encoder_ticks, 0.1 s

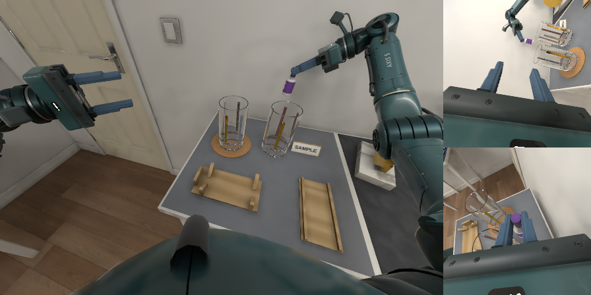R joints 72 38 -17 50 -94 96 -49, 632 -340 271, 40 73 -56, 83 -54 -12, 16. L joints 33 53 -13 113 -54 52 -135, 456 156 314, 28 -96 -1, -2 0 -100, 50. Torso joints 334. Base. Head -8 45. Camera 110 -11 464, 70 -10 -71, -14 -99 0
2871,2478,1853,2616,979,3141,1488,16,2420,2651,1896,3335,1438,2634,510,50,334,0,0,2048,1956,2562

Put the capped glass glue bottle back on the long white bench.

2839,2480,1847,2571,982,3115,1337,0,2421,2650,1896,3334,1438,2635,510,50,334,0,0,2048,1957,2561
